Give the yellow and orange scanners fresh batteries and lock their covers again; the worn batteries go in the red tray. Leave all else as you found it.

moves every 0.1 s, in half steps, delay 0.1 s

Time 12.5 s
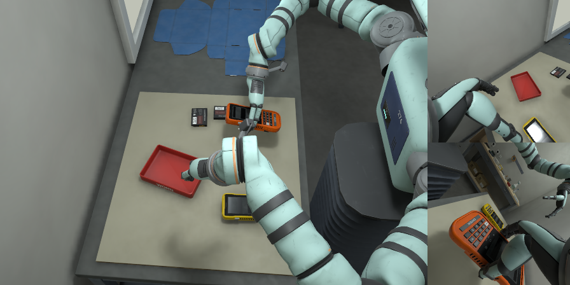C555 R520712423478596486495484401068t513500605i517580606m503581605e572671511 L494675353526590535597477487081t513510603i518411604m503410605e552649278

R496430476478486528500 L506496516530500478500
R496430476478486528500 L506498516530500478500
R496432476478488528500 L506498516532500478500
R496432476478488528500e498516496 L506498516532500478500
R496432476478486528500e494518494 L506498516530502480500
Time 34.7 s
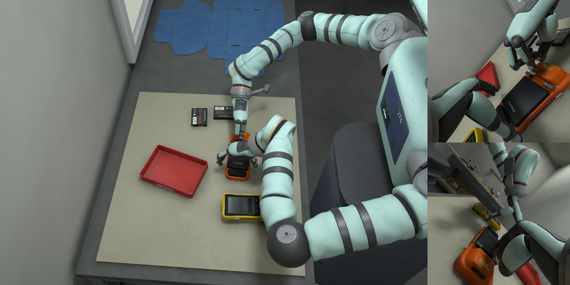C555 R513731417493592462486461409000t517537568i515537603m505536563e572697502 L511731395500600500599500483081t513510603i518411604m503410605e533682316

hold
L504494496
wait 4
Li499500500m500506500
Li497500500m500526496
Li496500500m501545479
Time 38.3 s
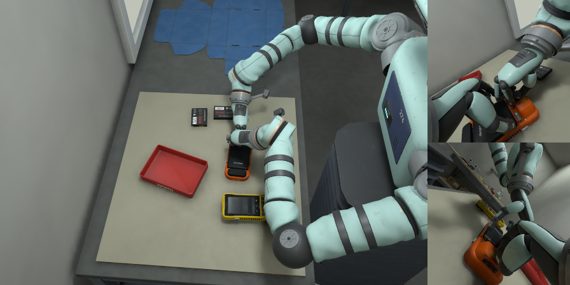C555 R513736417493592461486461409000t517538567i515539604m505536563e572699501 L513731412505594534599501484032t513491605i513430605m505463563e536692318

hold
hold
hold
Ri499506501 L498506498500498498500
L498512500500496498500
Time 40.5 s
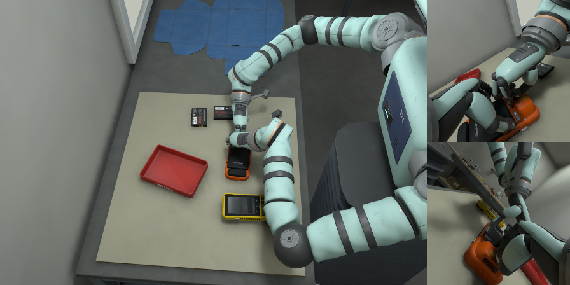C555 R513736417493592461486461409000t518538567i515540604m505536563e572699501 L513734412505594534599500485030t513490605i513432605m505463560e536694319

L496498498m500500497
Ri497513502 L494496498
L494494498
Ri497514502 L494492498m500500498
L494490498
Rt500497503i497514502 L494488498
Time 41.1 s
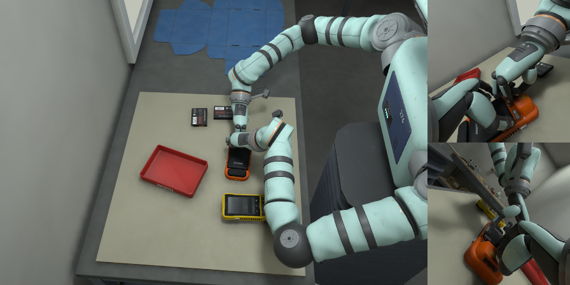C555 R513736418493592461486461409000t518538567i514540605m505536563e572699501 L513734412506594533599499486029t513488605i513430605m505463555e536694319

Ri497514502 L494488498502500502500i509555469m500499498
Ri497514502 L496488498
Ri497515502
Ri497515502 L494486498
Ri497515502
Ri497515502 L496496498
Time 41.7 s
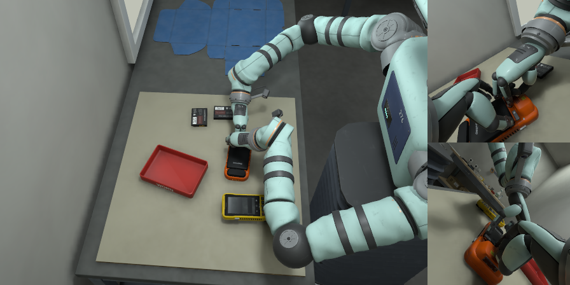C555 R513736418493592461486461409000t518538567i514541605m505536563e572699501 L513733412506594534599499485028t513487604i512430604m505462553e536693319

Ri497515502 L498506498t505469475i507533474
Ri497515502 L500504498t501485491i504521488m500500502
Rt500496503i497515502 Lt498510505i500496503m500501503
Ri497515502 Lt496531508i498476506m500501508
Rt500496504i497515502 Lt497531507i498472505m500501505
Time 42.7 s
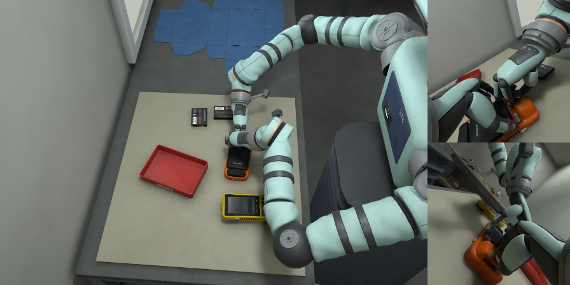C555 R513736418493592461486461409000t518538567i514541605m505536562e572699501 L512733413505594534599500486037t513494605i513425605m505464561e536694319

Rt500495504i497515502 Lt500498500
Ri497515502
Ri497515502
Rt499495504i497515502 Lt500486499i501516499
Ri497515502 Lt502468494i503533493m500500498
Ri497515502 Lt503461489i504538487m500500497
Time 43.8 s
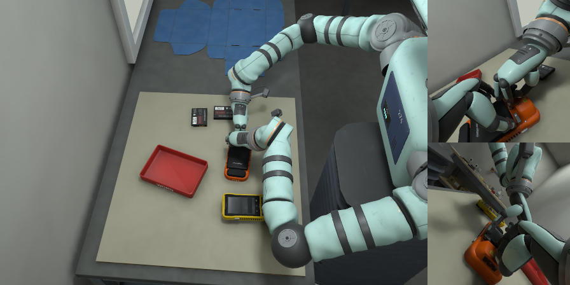C555 R513736418494592462486462409000t517535570i514544606m505536562e572698502 L512733412505594534599500486030t513491605i513433606m505464558e536692319

R506470498t500502498 L506484498t500502500i499494500m500500505
R504488498t500503497i501495499 Lt500510501i499487501m500500505
Ri502490498 Lt500510500m500500505
Li500494500
Ri501495499
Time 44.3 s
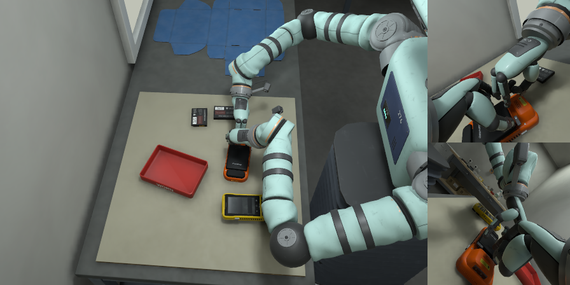C555 R513730418493592462486461409000t517537568i514545606m505536562e572696503 L512730412505594534599500486030t513490605i513431606m505464561e535691319

Lt500501500i500499500
L504498498
L506498498
hold
hold
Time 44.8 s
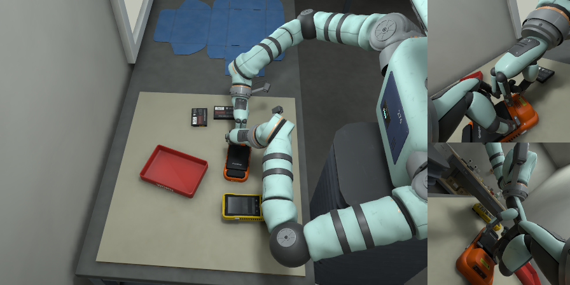C555 R513730418493592462486461409000t517537568i515540605m505536562e572696503 L513730412505594534599500486034t513493604i513428605m505464562e535691319

hold
L502498500i500499500
Lt500504500i500495500
Lt500510501i500489500
Lt500515500i500485499
Lt500513498i500488498
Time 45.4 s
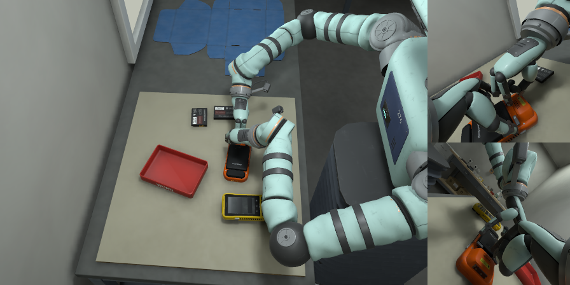C555 R513730418493592462486461409000t517537568i515540605m505536562e572696503 L513730413505594534599500486046t513501605i512420606m505464562e535691319

hold
hold
hold
hold
R506474540 L500498492492500502500t500492500i500505501
R510456576502500498500 L498500486484500504500t500490499i500510499
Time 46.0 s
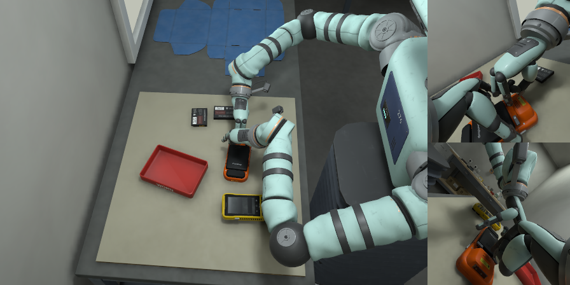C555 R513730418493592462486461409000t517537568i515540605m505536562e572696503 L513730413505594534599500486061t513511603i512411604m505464562e535691319

R510468554 L500500486482502504500t500491498
R506488518500500500500 L500500486482502502500t500494496i500506496
L498500484482500502500t501485500i501514501m500500499
L496500482482502504500t500500499i500501498m500499500
L498500484482502504500t501490499i501510499
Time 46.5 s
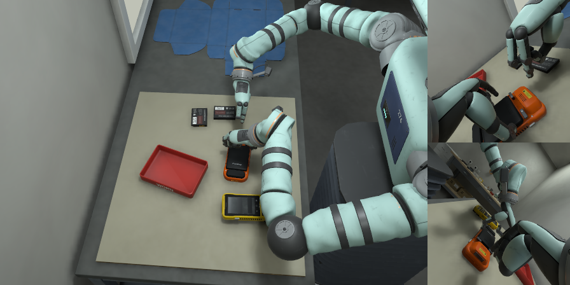C555 R514724429494592462486462409000t517537568i515540605m505536562e577691509 L512731408503598518599500485039t513496601i513425602m505464562e533687321

L500498484482502504500t502475494i502525494m500500498
R502496498 L500500486482502504500t500505498i500495498m500500501
L500500486482500502500t500501501i500499500m500500499
L500498490490500502500t499509497i499492496m500500501
Lt500499490i500501491
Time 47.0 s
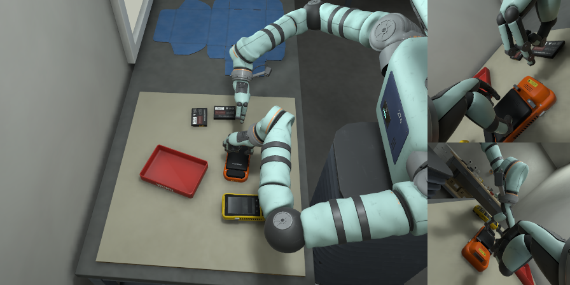C555 R514724429494592462486462409000t517537568i515540605m505536562e577691509 L511732404500600501599501483027t514488601i513433601m505463562e532684324

L502498496500500500500t498505493i499494494
Lt499510502i500489504
Lt499510505
Lt500506504i500495504
L502500500
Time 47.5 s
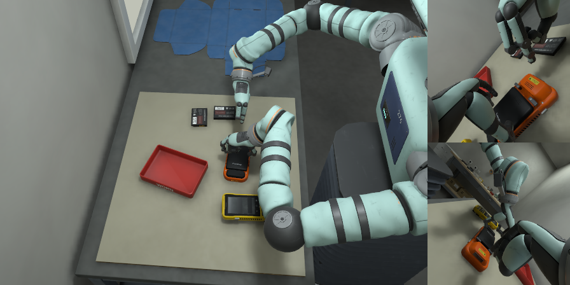C555 R514724429494592462486462409000t517537568i515540605m505536562e577691509 L511732403499600500599501483039t512496598i513425599m505463562e532684324

L502510500
L502518498
L502518498498500500500
L502514498
L500508498
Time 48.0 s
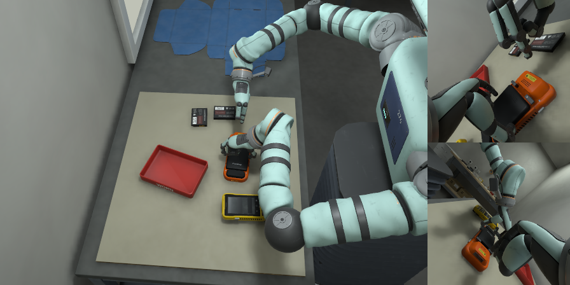C555 R514724429494592462486462409000t517537568i515540605m505536562e577691509 L511735404500600499599500483042t512498599i513423600m505463562e533686325

L500504498
L502502498
L502502498t501499500
Lt500495500i500504500
Lt500493500i500507500m500500499
Lm500500498
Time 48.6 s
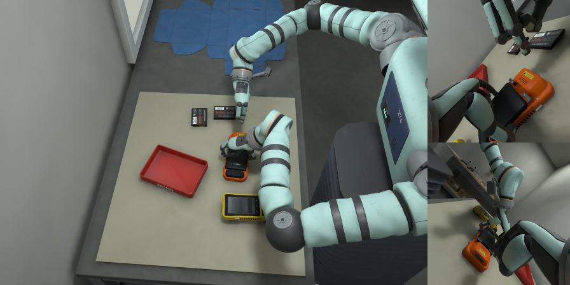C555 R514724429494592462486462409000t517537568i515540605m505536562e577691509 L510737404499600499599500483042t513498599i513423599m505463562e533687325

Li501507500m500500497
hold
L502502500
L504502502
L504500502
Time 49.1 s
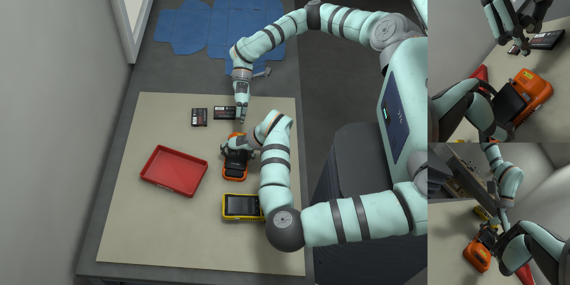C555 R514724429494592462486462409000t517537568i515540605m505536562e577691509 L510737404499600499599501483040t512496599i513424599m505463559e533687325

L504498502
L504496500
L502494500t501495500m500500499
L502490498t501494499i500508500
L502486498t501493499i500508500m500500498
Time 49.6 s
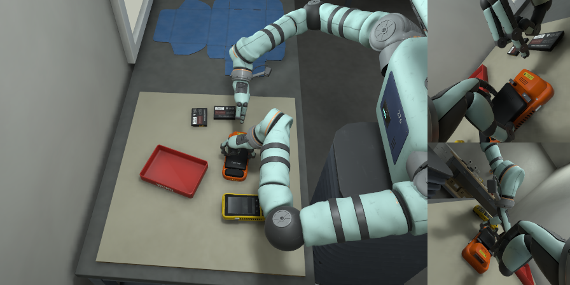C555 R514724429494592462486462409000t517537568i515540605m505536562e577691509 L511736404499600499599500483039t512496599i513424599m505463558e533686326

L502484498t501492500i500509500
L504480500t501492500i501510500m500500498
L504476500t500491500i501511500
L502478500t500489499i501512499
L502486498
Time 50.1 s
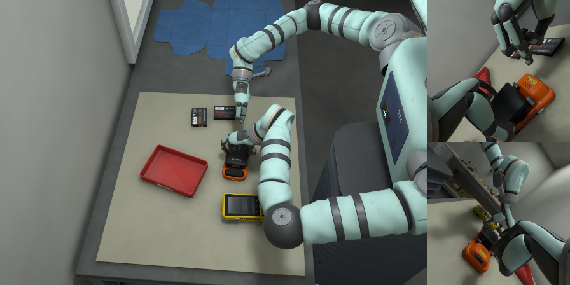C555 R514724429494592462486462409000t517537568i515540605m505536562e577691509 L511732405499600499599500483039t513496599i513425600m505463556e532684326

Lt501487499i501513499m500499498
hold
Lt501485499i501515499
L514496496
L552498488502500500500e500496494
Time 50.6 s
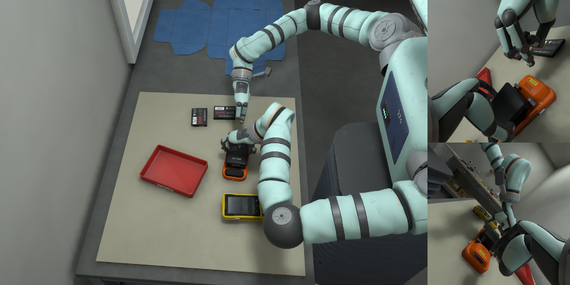C555 R514724429494592462486462409000t517537568i515540605m505536562e577691509 L511731405499600499599500483039t513495599i512425600m505462554e532683326

L584498482
L598498478m500500499
L592508478
L566528484
L538544492
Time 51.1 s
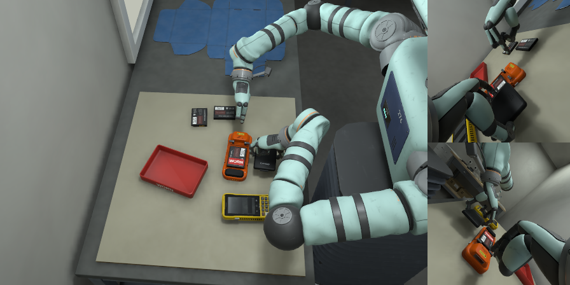C555 R514724429494592462486462409000t517537568i515540605m505536562e577691509 L532732400499600500599501483039t513495599i512425600m505462553e532683325

L518542496
L508530496
L504518496
L502508498t500490499i501510499
L502502498t500498500i500502500
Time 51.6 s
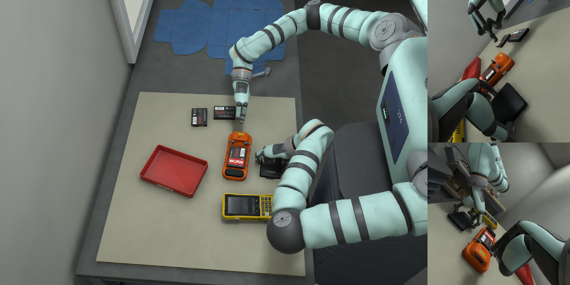C555 R514724429494592462486462409000t517537568i515540605m505536562e577691509 L536742400499600500599501483039t513495599i512425600m505462553e534690325

Lt500501501i500499501
Lt500502503i500499503
Lt500502504i500499504
L502502498t501503504i500498504
Lt503504504i500498504
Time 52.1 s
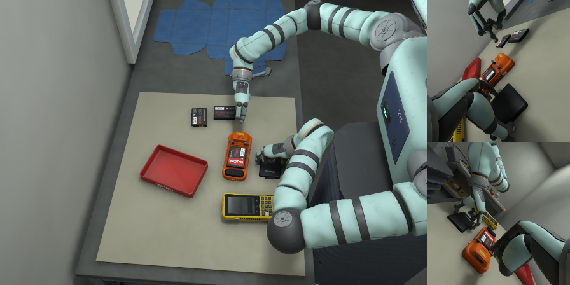C555 R514724429494592462486462409000t517537568i515540605m505536562e577691509 L536741400499600500599501483040t513495601i512422603m505462553e534690325

hold
L504506496t503507501
L504498496t502507500
R502500490 L504484498t500506498i501501497m500501509
R498508468 L500458500502498502500t499500493i501508489
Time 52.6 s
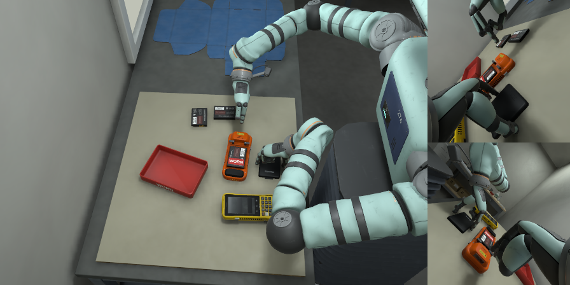C555 R514724428494592462486462409000t517537568i515540605m505536562e577691509 L536740400500600500599500483045t515499604i512420606m505462554e534689325

R494516450 L488444502506498502500t498498494i500506491
R494524446 L466462508514500500500t499497494i500502494
R494528452 L446484514520502496500t499496493i500501496
R498522474 L438494516524500496500t500495499i501504499
R502516492 L438496518524500498500t499500500i500500499
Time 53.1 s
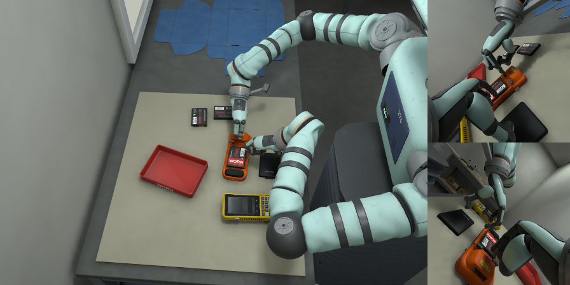C555 R512731417494592462486462409000t517537568i515540605m505536562e571696502 L527732403502599511599500483036t513494595i513428595m505463562e533686321

R502514500 L440498520524500498500t500499500i500501500
R502514500 L444500518522500498500t500494499i500505499m500500499
R502512500 L458504512518500500500t501488498i501511498m500500497
R502510498 L474506506512500500500t500501498i500498500m500500501
R502506498 Lt500506499i499493500
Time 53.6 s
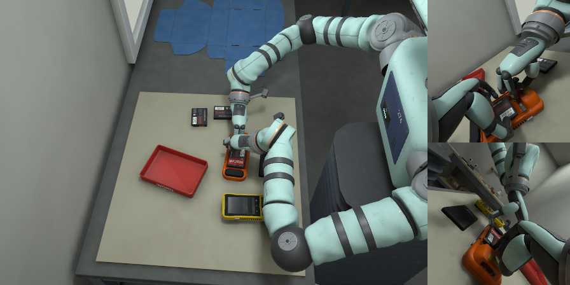C555 R512735417494592462486462409000t517537568i515540605m505536562e572699501 L513732408504596528599501484027t513488595i513435594m505463561e535690316

R502510498 Lt500506499i499493500m500500502
R502514498
R502516496
R502520496
R502524496i499499500
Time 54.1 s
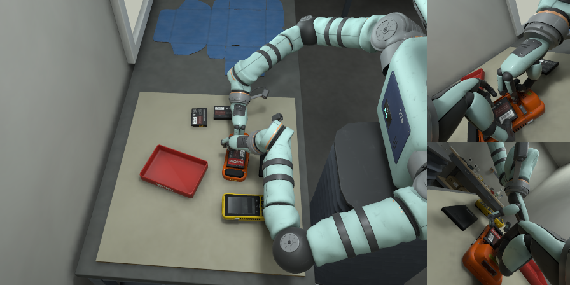C555 R512735416493592461486461409000t517537568i515540605m505536562e572700500 L512733408504595530599501484034t513493593i513429594m505463563e536691316

R502526496e498506494
R500528494 L498498498
hold
hold
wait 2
R502528496
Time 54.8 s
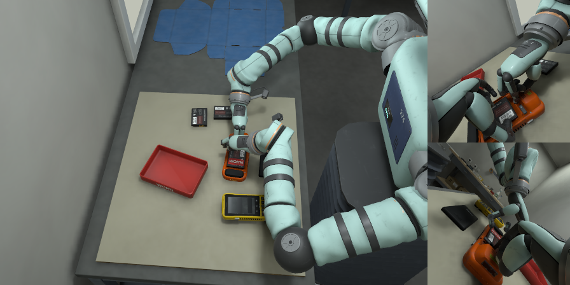C555 R512736416493592461486460409000t517537568i515539604m505536562e571699500 L512733408504595530599501484034t513493593i513429594m505463563e536691316

L496498500
hold
hold
L494508498500502500500
L492518498
L494518498500502498500
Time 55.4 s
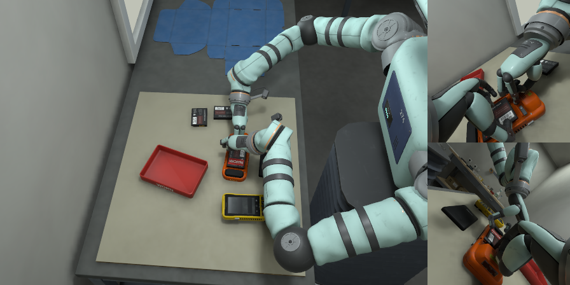C555 R512736416493592461486460409000t517537568i515539604m505536562e571699500 L511734409504595530599501483034t513493593i513429594m505463563e536691316

L498514498
L498510498
Ri499501500
L500502498t501501499
L500502498500500500500t500498498i500502498
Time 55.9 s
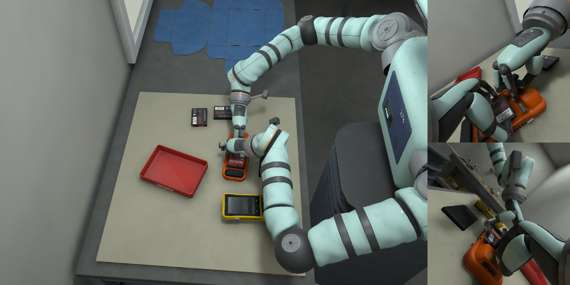C555 R512736416493592461486460409000t517537568i515539604m505536562e571699500 L510737409505595530598501482034t513493593i513429594m505463563e537693316

Lt500491498i501508498
Lt500488498i501511498
Lt500497500i501507500
Lt500495498i501504498m500500499
Lt500494498m500500498
Lt500492498i501505498
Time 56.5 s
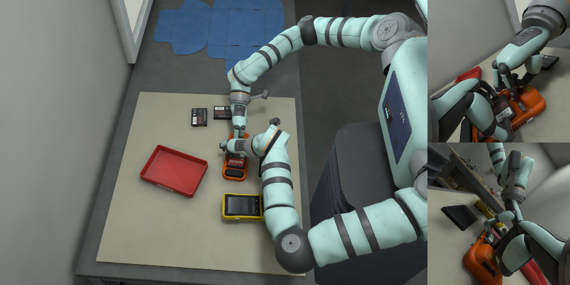C555 R512736416493592461486460409000t517537568i515539604m505536562e571699500 L511738408505595530598501482030t514490592i513433592m505463562e537693316

L496498500i501507498m500500498
hold
L496496500t500492498i501509498m500500498
Ri499502500
Lt500490497i501510497
hold
Ri499503500 Lt500489497i501511497m500500499
Ri499503500 L496496498
Ri499504500 Lt501488497i502513496
L496494498t501487496
Ri499505501
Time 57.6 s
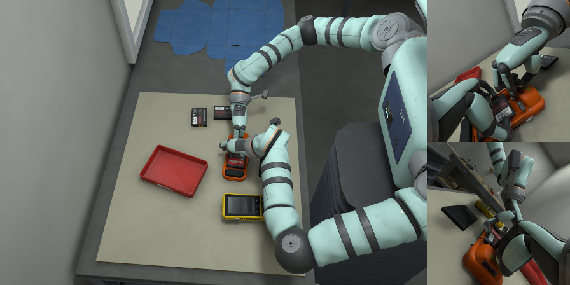C555 R512736416493592461486460409000t517537568i515539604m505536562e571699500 L511738408505595530598500482029t513489592i513432592m505463558e537693316

Ri499505501 Lt500486496i502515495m500500499
hold
Ri499506501 Lt500484495i502516494
Ri499506501 L496496498
Ri499507501 Lt500483495i502517494
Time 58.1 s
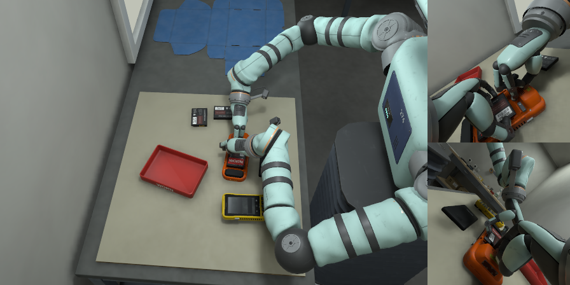C555 R512736416493592461486460409000t517537568i514540604m505536562e572699500 L511737409505595530598500482029t514489592i514432592m505463557e537693316

Ri499507501 L496496498
Ri498508501 Lt501482494i503518493m500500499
Ri498508501 L496496498
Ri498509501 Lt501480493i503520492
L496496498
Ri498510502
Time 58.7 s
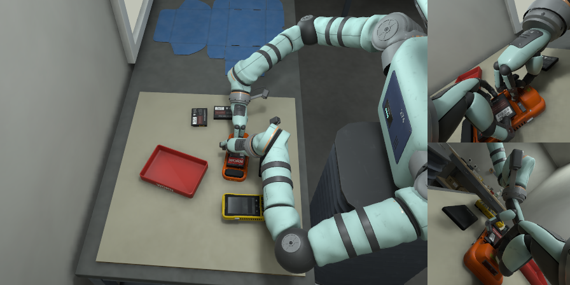C555 R512736417493592461486460409000t517537568i514541605m505536562e572699500 L511737409505595530598500482029t514489593i514432592m505463556e537693316

Ri498510502 L496496498t501479492i503521491
hold
Ri498510502 L496496498t502477491i503522491m500499499
Ri498511502
Ri498511502 L496496498t502476490i503524490
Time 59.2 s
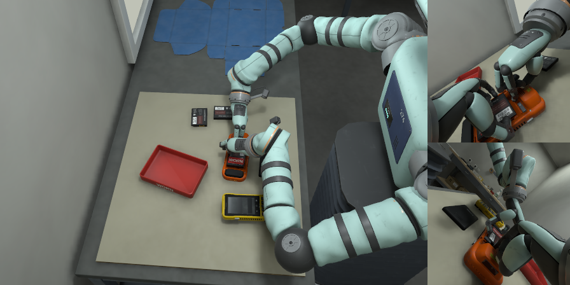C555 R512736417493592461486460409000t517537568i514541605m505536562e572699500 L511737409505595530598500482029t514489593i514432592m505463556e537693316

Ri498511502
Ri498512502 L496494498
Ri498512502 Lt502475489i504525489m500500499
Ri498512502 L494494498e494490502
R500522492i498512502 L494494498t502474488i505526488
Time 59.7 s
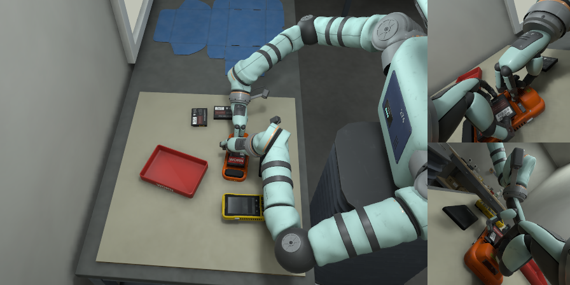C555 R512736417493592461486460409000t517537568i514542605m505536562e572699500 L511736409505595530598500482029t514488593i513432592m505462555e536692316

R500504494i498512502 L496492498
R502480498i498512502 L496490498t501473487i503527487m500500499
R504462508i498511501 L498490500t501472487i500528486
R508454526i500499500 L504488500
R512460540i501493498 L506488500t502472486i503529485
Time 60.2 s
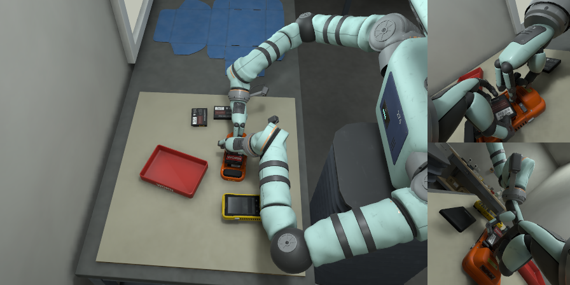C555 R512732418494592462486462409000t517537568i513549607m505536562e572697502 L510735408505595530598500482028t515488593i515431593m505462554e535691316

R512470546i501492498 L506490500
R510474546 Lt503471485i502530484
R508476542 L500496498
R506486526i500498499
hold
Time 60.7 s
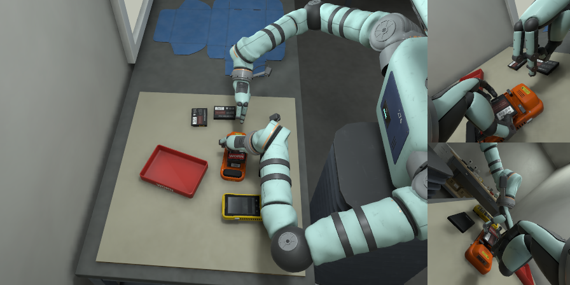C555 R515724430493592462486462409000t517537568i514541605m505536562e578691509 L510733409505595530598500482028t518488594i513431592m505462553e535690316

R502498498
hold
hold
Lt497471485m500500499
L504498498
L506498498
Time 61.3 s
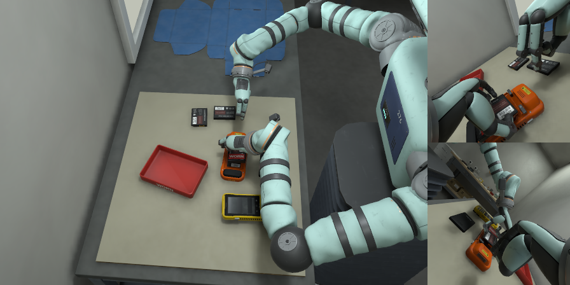C555 R515723431494592462486462409000t517537568i515540604m505536562e578690510 L510733409505595530598500482028t518488594i513431592m505462553e535690316

hold
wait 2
Rt500500501i499503501
Rt499498515i498515504 Lt496471485
Rt498484532i498532504
Rt497464533i499540499
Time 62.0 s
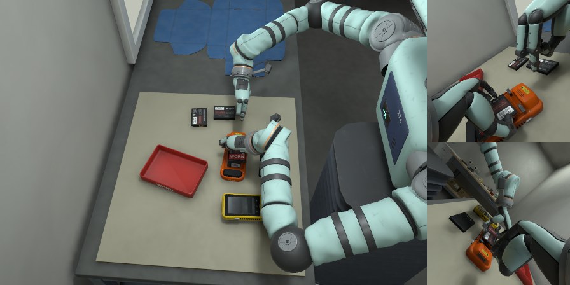C555 R515723431494592462486462409000t517537572i514545606m505536562e578690510 L511733409505595530598500482028t517488594i513431592m505462552e535690316

Rt496456520i500533496
Rt498468505
Rt499483498
hold
hold
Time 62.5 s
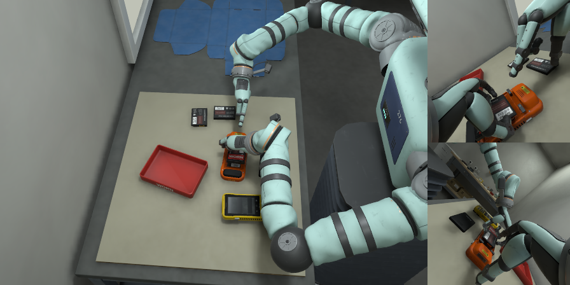C555 R515723431494592462486462409057t513492604i513586605m505536562e578690510 L511733409505595530598500482028t515487594i513431593m505462552e535690316

R486502520512496498500t500503501i500499501 L502482498
R472506542526492496500t500509500i500493499 L498468498
R468508548530492496500t500512495i500488492 L478466494500506502500
R468508548532492498500t500512492i500490493 L454468490500512502500
R468508546532492498500t501515498i501490500m500500499 L432480488500516502500
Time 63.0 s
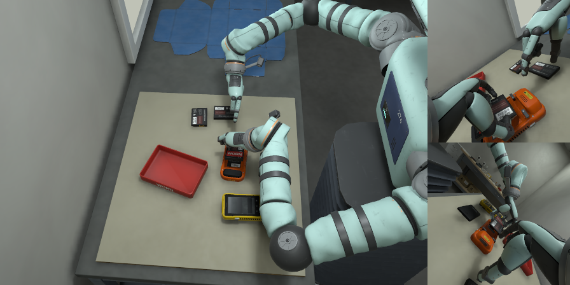C555 R510725439497597476489476404046t513499603i513577603m505536562e573686508 L508729408505595530598501480028t514487594i513431593m505462552e534687315

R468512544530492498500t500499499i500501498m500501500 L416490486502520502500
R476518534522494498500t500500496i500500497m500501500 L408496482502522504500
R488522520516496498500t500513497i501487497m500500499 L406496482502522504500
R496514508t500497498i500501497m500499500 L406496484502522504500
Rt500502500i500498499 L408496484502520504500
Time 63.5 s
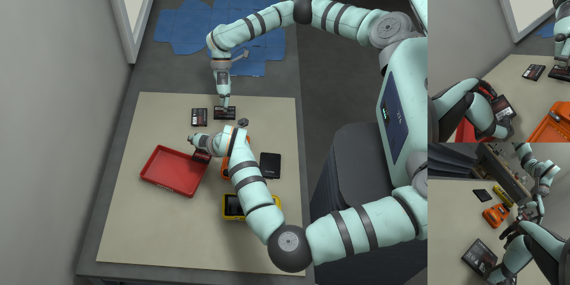C555 R502731450501600499496499400031t513510598i513569598m505537562e566682504 L485727405509595529592503462028t514487594i513431593m505462552e533682314

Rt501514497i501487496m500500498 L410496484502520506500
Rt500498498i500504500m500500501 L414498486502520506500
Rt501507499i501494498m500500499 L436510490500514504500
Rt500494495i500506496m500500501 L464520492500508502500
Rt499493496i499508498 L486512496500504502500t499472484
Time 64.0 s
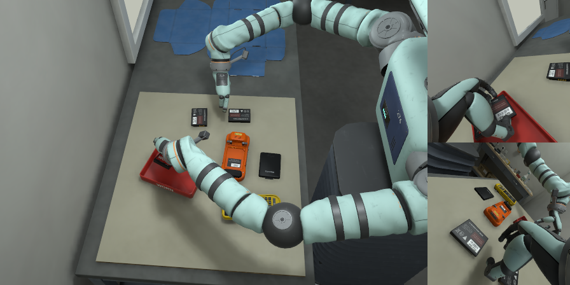C555 R502731451501600500496500400024t513514597i514565596m505536562e566682504 L462727401512595528584506446028t514487594i513431593m505462552e531682327

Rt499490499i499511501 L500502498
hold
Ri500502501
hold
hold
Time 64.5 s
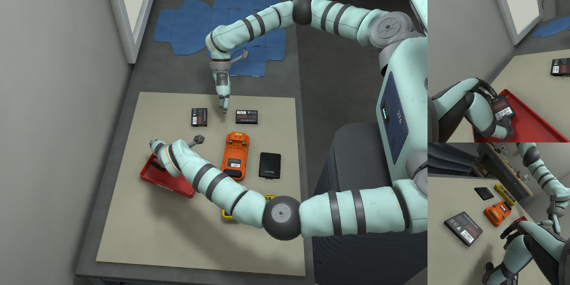C555 R502731451501600500496500400036t513506594i513573595m505536562e566682504 L460730401512595528583506444028t513487594i513430593m505462552e532683330

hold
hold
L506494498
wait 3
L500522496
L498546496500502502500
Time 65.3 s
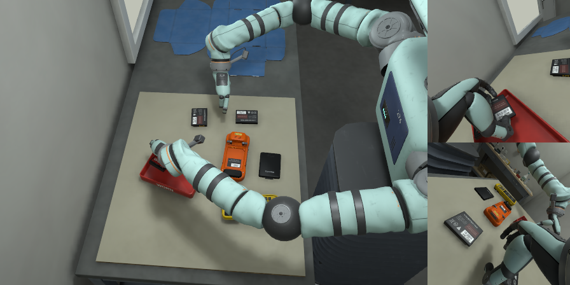C555 R502731451501600500496500400036t513506595i513573595m505536562e566682504 L460729401512595528583506444028t513487594i513430593m505462552e532683330

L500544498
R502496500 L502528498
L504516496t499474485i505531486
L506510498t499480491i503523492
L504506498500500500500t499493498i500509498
